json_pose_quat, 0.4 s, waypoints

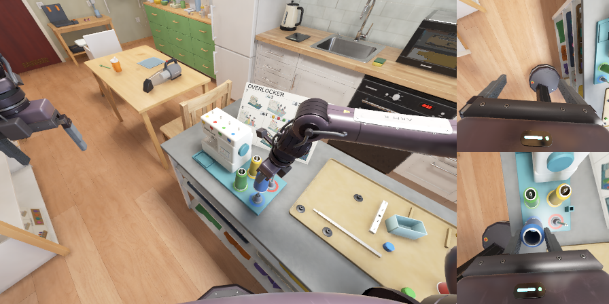R 477 -164 205, 20 17 -97, 63 -77 0, 46. L 466 384 397, -4 0 -100, 29 -96 -1, 110. Base. Head -6 48. Camera 134 -7 728, 66 -6 -75, -10 -100 0
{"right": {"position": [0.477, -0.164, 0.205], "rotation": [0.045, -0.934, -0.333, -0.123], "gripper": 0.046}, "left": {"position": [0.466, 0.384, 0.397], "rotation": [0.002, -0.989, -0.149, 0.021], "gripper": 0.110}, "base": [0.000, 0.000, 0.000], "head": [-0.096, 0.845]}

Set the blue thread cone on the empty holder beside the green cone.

{"right": {"position": [0.476, -0.164, 0.140], "rotation": [0.044, -0.934, -0.333, -0.123], "gripper": 0.036}, "left": {"position": [0.466, 0.385, 0.396]}}
